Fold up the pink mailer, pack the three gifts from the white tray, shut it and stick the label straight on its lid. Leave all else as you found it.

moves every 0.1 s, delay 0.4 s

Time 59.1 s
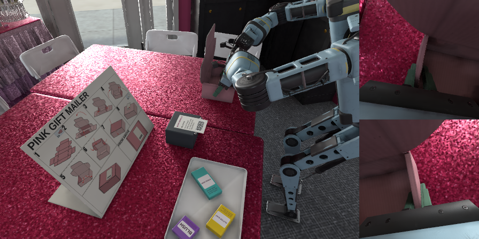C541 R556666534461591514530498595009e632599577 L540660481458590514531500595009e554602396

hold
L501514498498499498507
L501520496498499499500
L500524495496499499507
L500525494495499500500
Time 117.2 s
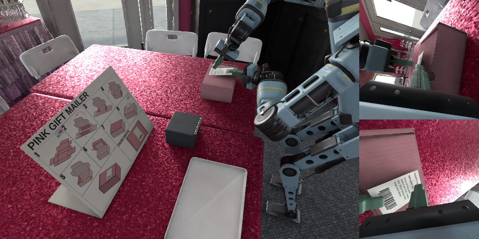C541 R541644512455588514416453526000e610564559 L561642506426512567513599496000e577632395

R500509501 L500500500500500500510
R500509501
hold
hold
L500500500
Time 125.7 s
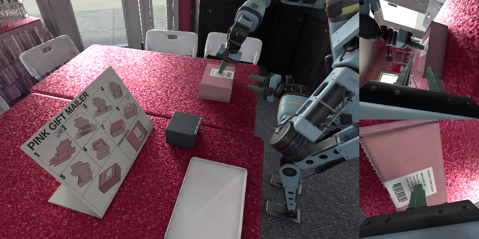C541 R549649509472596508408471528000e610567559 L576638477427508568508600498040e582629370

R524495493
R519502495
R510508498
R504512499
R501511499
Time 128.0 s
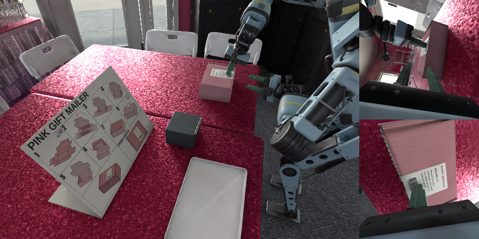C541 R558649507473596508408472528000e611565561 L576638477427508568508600497040e582629370

R535477526500500500509e528481530
R536480531
R537480532500500500510
R537480532
R534482529
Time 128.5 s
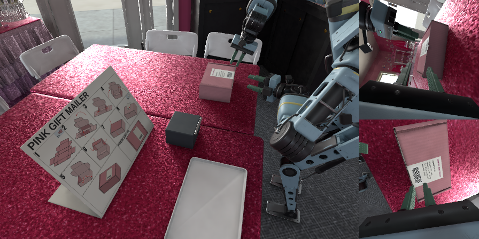C541 R568635511473596508408472528027e620553571 L576638477427508568508600498040e582629370

R521489518
hold
hold
R500501500500500499500
hold
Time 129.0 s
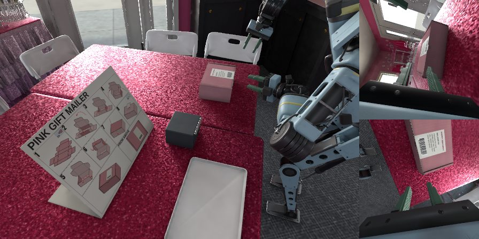C541 R587624527472596508409471528040e640548586 L576638477427508568508600498040e582629370

hold
hold
L500500500
hold
hold
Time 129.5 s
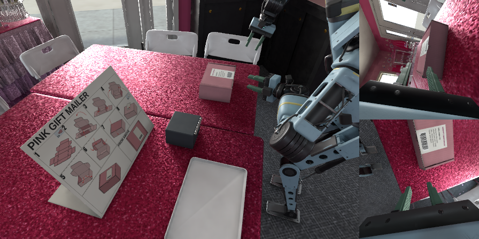C541 R588624528473596508408472528040e640548586 L576638477427508568508600497040e582629370

hold
hold
hold
hold
hold
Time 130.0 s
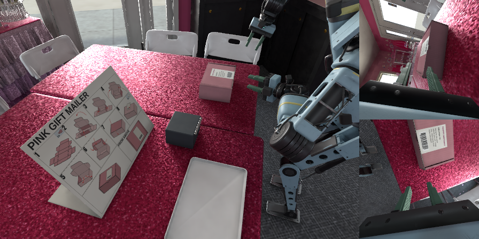C541 R587624528473596508408472528040e640548586 L576638477427508568508600498040e582629370

hold
hold
hold
hold
hold
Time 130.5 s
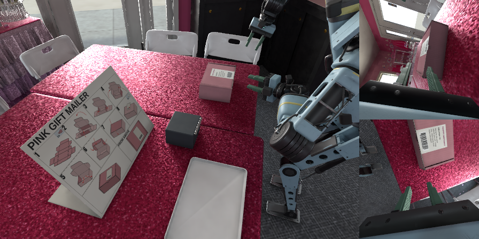C541 R587624528473596508408472528040e640548586 L576638477427508568508600498040e582629370

done
